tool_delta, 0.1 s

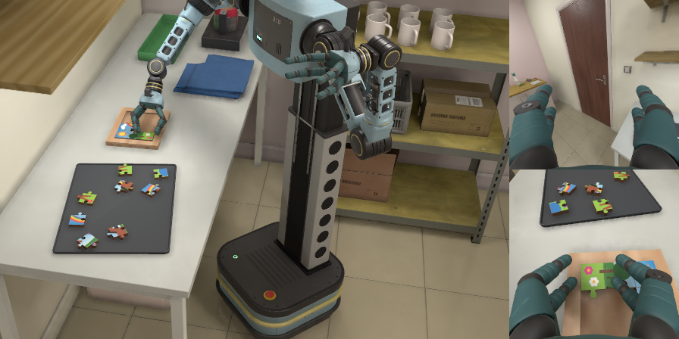R -321 1331 1969, -11 69 -72, -99 -1 13, 59, tips 19 -38 131, 19 38 131, -19 34 131, -19 -34 131. L 147 754 1346, -87 7 -49, -48 12 87, 112, tips 19 66 131, 19 -66 131, -19 -66 131, -19 66 131. Base. Camera 1381, 3 60 80, 100 -4 0

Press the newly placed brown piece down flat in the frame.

R502505500500500500501t500500500i500500500m500504500r500496500 L500500500500500500500 B500500500
